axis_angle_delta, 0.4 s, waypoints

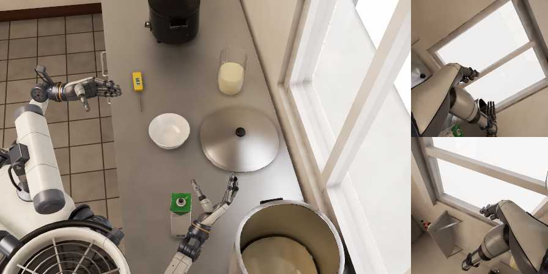R 407 -351 432, 60 64 47, 68 -72 12, 96, tips 15 -12 123, 21 106 124, 4 106 125, -13 107 122, -28 104 102. L 403 73 516, -17 -97 16, -99 17 -3, 96, tips 15 12 123, 21 -106 124, 4 -106 125, -13 -107 122, -28 -104 102. Camera -271 -727 1764, 49 30 -82, 57 -82 4

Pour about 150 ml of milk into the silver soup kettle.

right position: -4.6 1.3 -8.4; rotation: -0.73 0.05 -0.68 4.7; thumb: 0.0 0.0 0.0
left position: 0.0 0.0 0.0
